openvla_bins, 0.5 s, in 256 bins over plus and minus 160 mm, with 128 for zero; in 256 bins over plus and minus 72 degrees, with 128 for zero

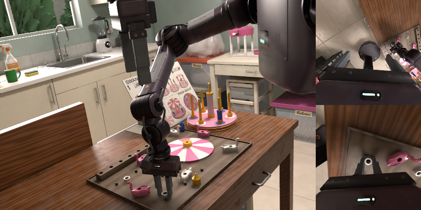R 22 272 964, 13 94 32, -93 0 38, 22. L -38 -61 548, 13 94 31, -26 -27 93, 110. Base. Camera 586, -13 -94 -31

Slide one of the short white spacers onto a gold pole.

126 105 124 128 128 128 0 128 128 128 128 128 128 255 128 128 128
